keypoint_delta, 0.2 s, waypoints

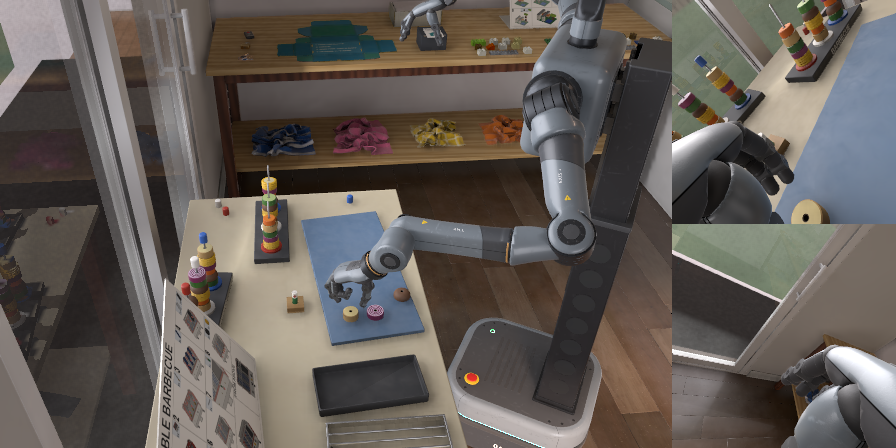R 254 728 1923, 0 100 0, -89 0 46, 96, tips 17 -13 122, 29 106 123, 6 107 125, -18 107 121. L 25 1048 1118, -1 100 1, 90 1 -43, 43, tips 17 -17 124, 26 -76 125, 6 -76 125, -13 -40 67. Base. Camera 1121, -1 60 80, 100 1 0

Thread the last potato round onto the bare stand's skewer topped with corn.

R500500501 L500505501504499498496500502t500499500i500500500m500500500r500500501 B500500500
